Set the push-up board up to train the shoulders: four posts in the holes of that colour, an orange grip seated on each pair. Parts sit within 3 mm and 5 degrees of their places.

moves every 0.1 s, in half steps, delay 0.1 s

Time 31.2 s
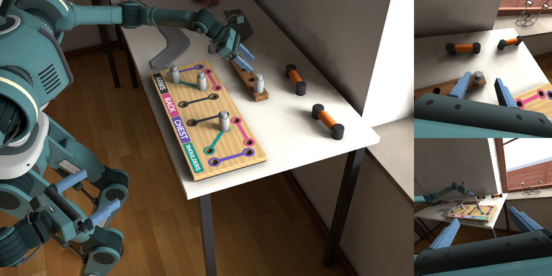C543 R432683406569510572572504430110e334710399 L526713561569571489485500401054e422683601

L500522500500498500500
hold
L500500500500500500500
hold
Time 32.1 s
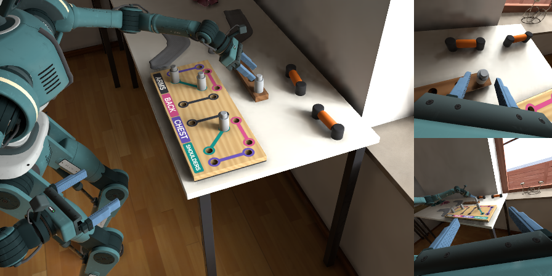C543 R432683406569510572572504430110e334710399 L529722562569571490486500401054e423686599

L530550495
L526544496
L522534498
L518524498
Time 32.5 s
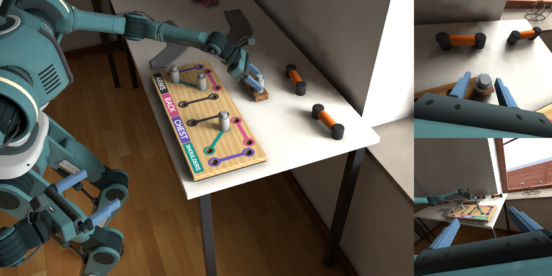C543 R432683406569510572572504430110e334710399 L536733560569572490486500401054e427689590

L510512499
hold
hold
L500500500500500500460
L500500500500500500460
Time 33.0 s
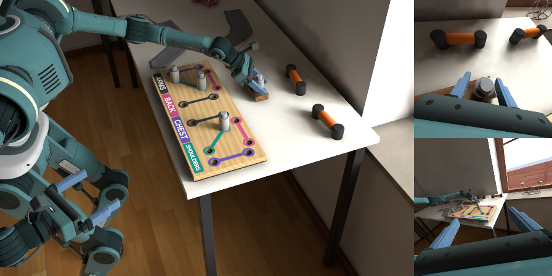C543 R432683406569510572572504430110e334710399 L538736560569571490486500401054e428689587

L500500500500500500460
L500500500500500500460
L500500500500500500464
hold
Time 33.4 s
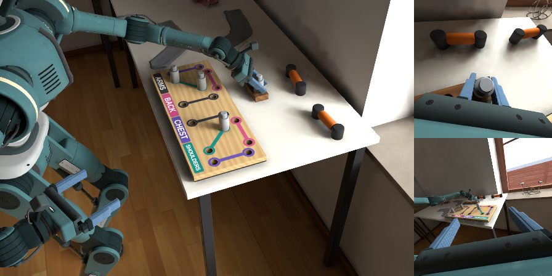C543 R432683406569510572572504430110e334710399 L538736560569571490486500401031e428689587

hold
hold
L500478500
L498452498
L495424490500502500500
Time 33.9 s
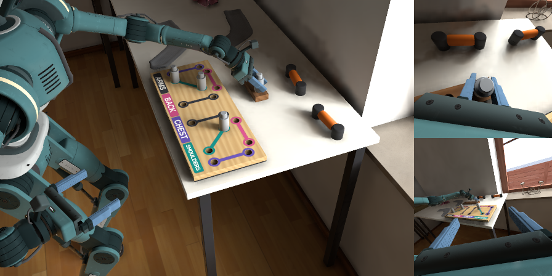C543 R432683406569510572572504430110e334710399 L538733560569571490486500401031e428689588

L488414477500504500500
L476416456500508500500
L462430437500512500500
L454446422500514500500
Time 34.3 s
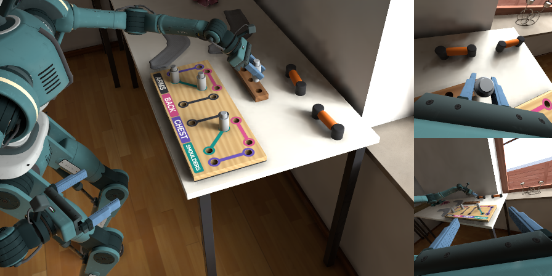C543 R432683406569510572572504430110e334710399 L534715553569571487482500402031e428683592

L450464414500516500500e504492502
L447478407500518502500e504496496
L445488405500518502500e507502487
L445494403498518500500
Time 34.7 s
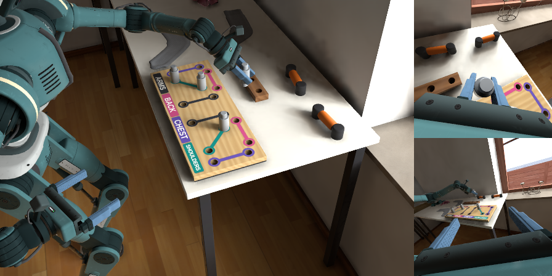C543 R432683406569510572572504430110e334710399 L522708534567571479470501405031e429682593

L445498405498518500500
L445502405500518500500
L445504405500516500500
L443510405500516502500
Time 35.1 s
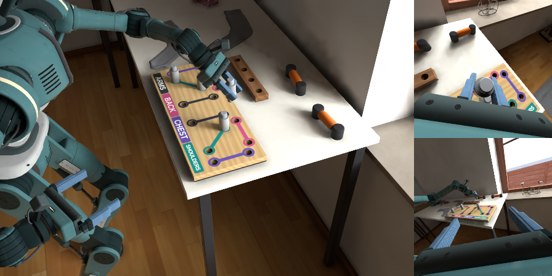C543 R432683406569510572572504430110e334710399 L510708513564571470457501410031e430684588

L445516409500518502500
L448530413500518500500
L452546420498516500500
L462564437498512500500
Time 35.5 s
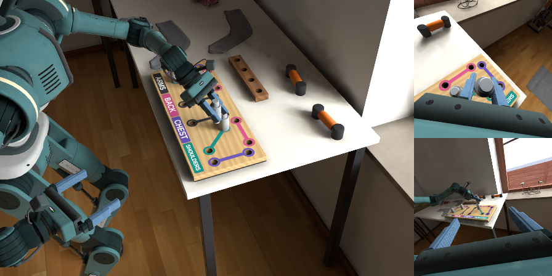C543 R432683406569510572572504430110e334710399 L498713493559572463446500416031e432688580

L474572456500508500500
L484564477
L493546493
L498524498
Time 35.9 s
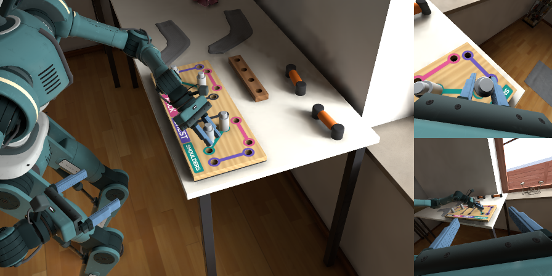C543 R432683406569510572572504430110e334710399 L494727485557572460442500418031e429695574

L500506500
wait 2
L500508502
L498514502
L498518500
